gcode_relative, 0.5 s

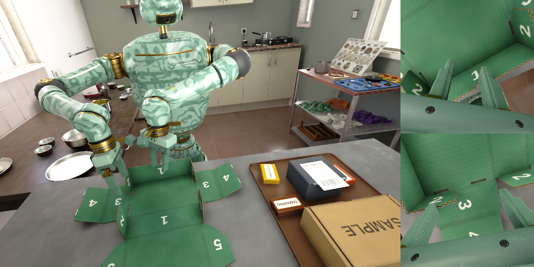R 577 -139 88, 11 13 -99, 99 11 12, 89. L 521 -24 96, 4 -13 -99, -56 -82 8, 36. Base. Camera 1055 114 509, -87 1 -50, 5 100 -7

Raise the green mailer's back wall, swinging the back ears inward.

T1 G91 G1 X0.5 Y-0.1 Z0.4 A0.0 B0.0 C0.0 S89.8
T2 G91 G1 X-25.6 Y-62.7 Z-24.4 A-2.1 B-10.5 C-40.7 S36.2
